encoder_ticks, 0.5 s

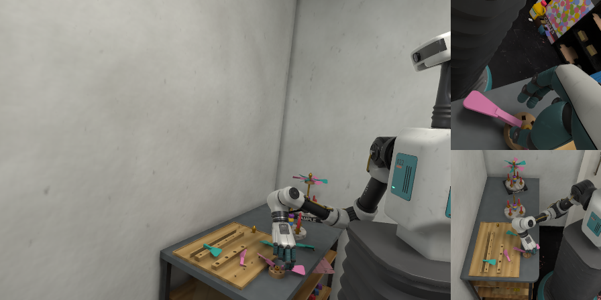R joints -6 28 122 66 -106 -70, 284 -231 53, -4 -5 -100, -15 99 -4, 34, tips 15 23 124, 24 71 126, 6 72 126, -10 40 65, -21 39 58. Torso joints 457. Base. Camera 471 679 545, 7 -99 -12, -99 -9 9
1984,2368,3433,2803,839,1253,34,15,23,124,24,71,126,6,72,126,-10,40,65,-21,39,58,457,0,0,2048

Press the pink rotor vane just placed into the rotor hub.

1969,2356,3452,2806,884,1268,40,15,20,124,24,74,126,6,75,126,-10,40,66,-21,39,60,457,0,0,2048
